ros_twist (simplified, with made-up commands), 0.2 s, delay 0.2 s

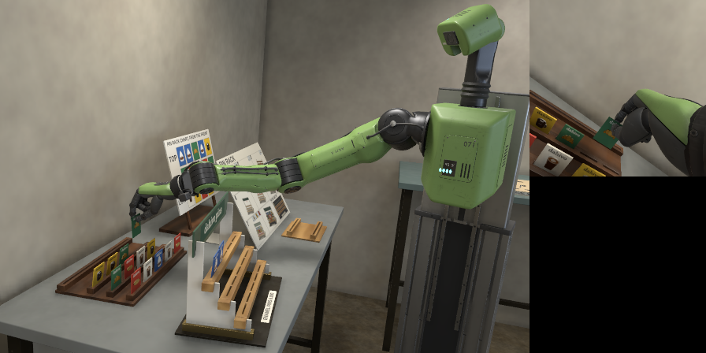R 492 -715 126, 12 -40 -91, 32 -85 41, 0, tips 20 50 119, 20 61 126, 5 34 76, -9 33 67. Base. Camera 1313 208 552, -82 -53 -23, -55 83 7

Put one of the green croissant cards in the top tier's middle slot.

twist: {linear: {x: -0.023, y: 0.123, z: 0.130}, angular: {x: 0.09, y: -0.13, z: -0.33}}
gripper: {position: 0.000}
thumb: {thumb_x: 0.000, thumb_y: 0.000, thumb_z: 0.000}
index: {index_x: 0.000, index_y: 0.000, index_z: 0.000}
middle: {middle_x: 0.000, middle_y: 0.000, middle_z: 0.000}
ring: {ring_x: 0.000, ring_y: 0.000, ring_z: 0.000}
cmd_vel: {linear: {x: 0.000, y: 0.000}, angular: {z: 0.00}}
